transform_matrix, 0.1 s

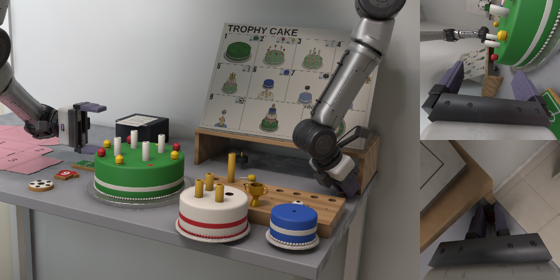R -124 -447 23, 17 -65 -74, -97 -25 0, 19. L 148 96 110, -64 -77 0, 0 0 -100, 94. Base. Camera -1219 235 465, 92 -29 -26, -29 -96 4
right matrix: 0.185 -0.968 0.167 -0.124 -0.716 -0.249 -0.652 -0.447 0.673 0.001 -0.740 0.023; gripper: 0.019
left matrix: -0.767 -0.001 -0.641 0.148 0.641 0.000 -0.767 0.096 0.001 -1.000 0.000 0.110; gripper: 0.094
base: 0.000 0.000 0.000

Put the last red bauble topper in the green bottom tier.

right matrix: 0.186 -0.968 0.167 -0.124 -0.716 -0.250 -0.652 -0.447 0.673 0.002 -0.740 0.023; gripper: 0.018
